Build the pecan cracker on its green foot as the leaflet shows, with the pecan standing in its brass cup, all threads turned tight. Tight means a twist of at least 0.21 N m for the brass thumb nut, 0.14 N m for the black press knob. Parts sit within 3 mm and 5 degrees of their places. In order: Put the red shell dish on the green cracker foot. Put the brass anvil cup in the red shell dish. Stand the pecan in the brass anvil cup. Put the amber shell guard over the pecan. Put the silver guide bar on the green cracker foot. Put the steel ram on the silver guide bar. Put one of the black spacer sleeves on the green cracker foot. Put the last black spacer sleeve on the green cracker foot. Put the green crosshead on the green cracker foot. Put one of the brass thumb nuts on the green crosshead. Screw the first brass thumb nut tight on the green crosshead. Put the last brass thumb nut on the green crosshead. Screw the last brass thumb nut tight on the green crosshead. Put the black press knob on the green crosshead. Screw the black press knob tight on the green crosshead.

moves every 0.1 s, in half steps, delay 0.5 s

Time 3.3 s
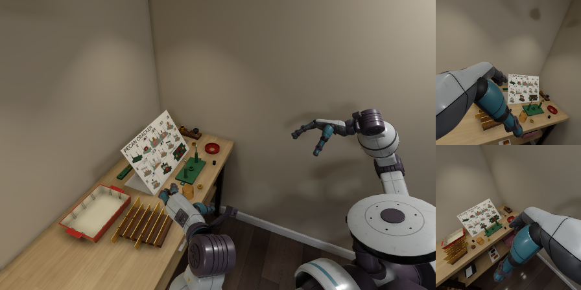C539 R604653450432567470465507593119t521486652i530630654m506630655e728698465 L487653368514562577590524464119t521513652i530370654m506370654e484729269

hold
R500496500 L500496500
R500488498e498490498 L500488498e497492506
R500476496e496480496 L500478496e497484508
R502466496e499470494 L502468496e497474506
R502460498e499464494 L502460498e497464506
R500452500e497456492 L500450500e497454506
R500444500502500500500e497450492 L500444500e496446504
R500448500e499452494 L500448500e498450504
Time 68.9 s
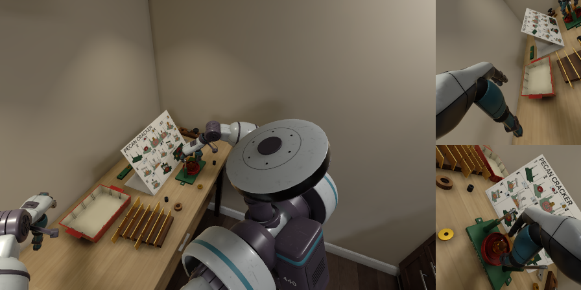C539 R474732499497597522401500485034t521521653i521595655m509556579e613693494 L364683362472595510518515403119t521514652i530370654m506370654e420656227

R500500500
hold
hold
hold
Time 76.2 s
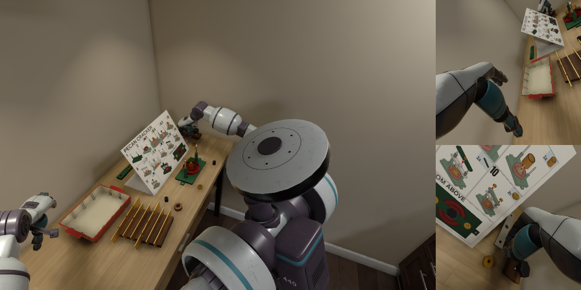C539 R462738567512598518405506530004t522540653i524576655m509554593e579694498 L364684362472595510518515403119t521514652i530370654m506370654e420656227

hold
hold
hold
R506506505
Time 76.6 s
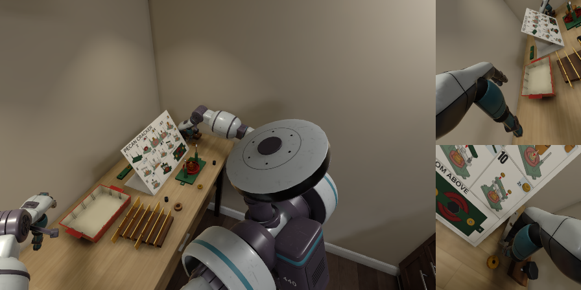C539 R462744567512598518405506530004t522540653i524576655m509554593e579697497 L364683362472595510518515403119t521514652i530370654m506370654e420656227

R511506509i500502500
R519506516498500498500
R522506518i499502501
R527506515
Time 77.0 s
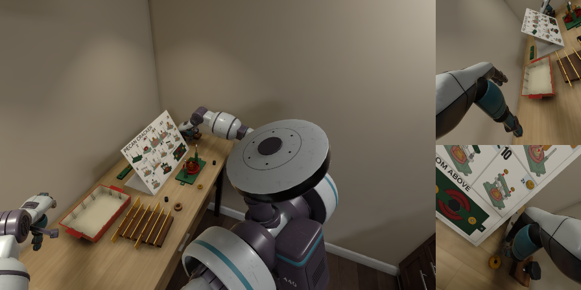C539 R462746567512598518405506530004t522540653i524575655m509554593e579698497 L364683362472595510518515403119t521514652i530370654m506370654e420656227

R529506509
R532508503
R534508499i500499500e534494501
R543508496
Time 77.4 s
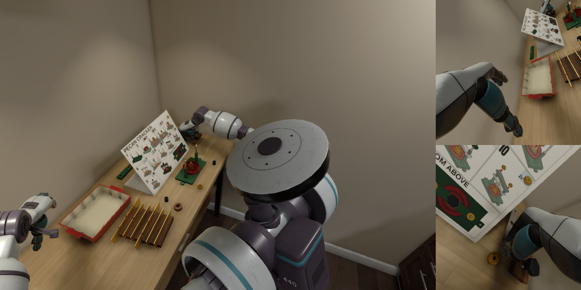C539 R464746569512598518405506529004t522540653i524576654m509554593e580697497 L364684362472595510518515403119t521514652i530370654m506370654e420656227

R549508494i500498499
R557508493i500497499
R563508492
R565506490
